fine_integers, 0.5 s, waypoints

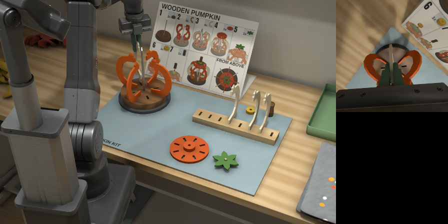R 602 -34 192, 0 0 -100, 49 -87 0, 5. Camera -962 -487 1137, 77 17 -61, 20 -98 -2
60161,-3395,19227,30378,7862,7,537

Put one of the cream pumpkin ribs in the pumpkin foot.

60201,-3597,18827,30373,7846,-1,37
